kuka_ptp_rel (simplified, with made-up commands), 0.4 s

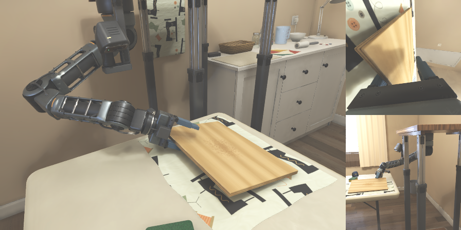R joints -15 68 -99 112 110 -38 29, 280 513 854, -82 36 -45, -48 0 88, 66. Torso joints 243. Camera 602 1026 1231, -41 -80 -44, -87 48 -6

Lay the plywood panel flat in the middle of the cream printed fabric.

PTP_REL {A1 1.48, A2 1.57, A3 0.85, A4 -0.56, A5 1.62, A6 -2.09, A7 -1.85}
GRIP(65.5)
